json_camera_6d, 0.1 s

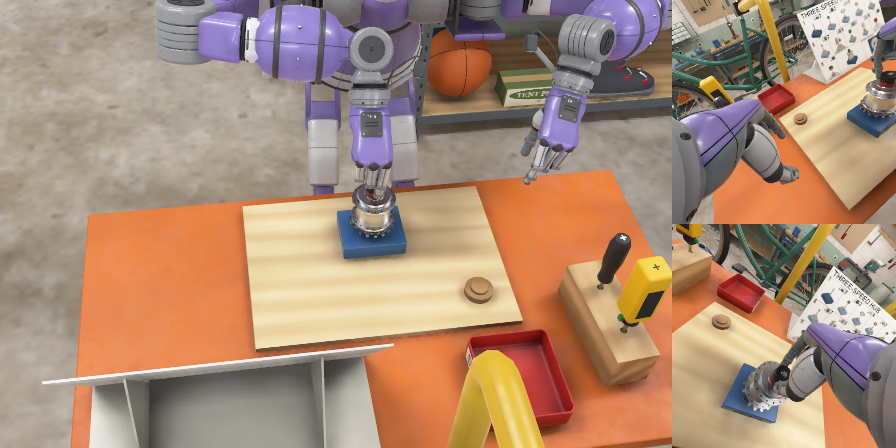R 66 -64 1354, -2 66 75, 2 75 -66, 12, tips 13 28 124, 17 64 125, 7 45 63, -10 43 55. L 323 -102 1382, -28 62 73, 8 -75 66, 33, tips 15 -13 124, 15 -80 126, 6 -44 74, -10 -40 66. Camera 1119, 2 -66 -75
{"right": {"position": [0.066, -0.064, 1.354], "rotation": [1.000, -0.003, 0.031, 0.023, 0.750, -0.661], "gripper": 0.012, "thumb": [0.013, 0.028, 0.124], "index": [0.017, 0.064, 0.125], "middle": [0.007, 0.045, 0.063], "ring": [-0.010, 0.043, 0.055]}, "left": {"position": [0.323, -0.102, 1.382], "rotation": [-0.956, -0.243, -0.166, 0.075, -0.747, 0.661], "gripper": 0.033, "thumb": [0.015, -0.013, 0.124], "index": [0.015, -0.080, 0.126], "middle": [0.006, -0.044, 0.074], "ring": [-0.010, -0.040, 0.066]}}

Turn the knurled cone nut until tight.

{"right": {"position": [0.066, -0.065, 1.353], "rotation": [1.000, 0.029, 0.004, -0.019, 0.750, -0.662], "gripper": 0.000, "thumb": [0.026, 0.061, 0.110], "index": [0.021, 0.032, 0.111], "middle": [0.007, 0.044, 0.063], "ring": [-0.010, 0.043, 0.055]}, "left": {"position": [0.323, -0.102, 1.382], "rotation": [-0.956, -0.243, -0.166, 0.075, -0.747, 0.661], "gripper": 0.033, "thumb": [0.015, -0.013, 0.124], "index": [0.015, -0.080, 0.126], "middle": [0.006, -0.044, 0.074], "ring": [-0.010, -0.040, 0.066]}}
